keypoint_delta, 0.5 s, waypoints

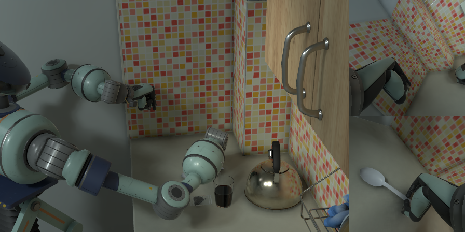R 115 1062 1714, 20 98 3, -19 1 98, 0, tips 18 34 106, 19 55 107, 6 44 64, -10 42 57. L -107 829 1778, 30 88 36, -56 47 -69, 0, tips 21 -44 80, 17 -48 125, 6 -43 75, -10 -40 66. Camera 1065, -2 44 90, 100 4 0

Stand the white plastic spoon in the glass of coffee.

R495441477523493520523492511t500503498i500498500m500500503r500500502 L500500500t500500500i500499500m500500500r500500501
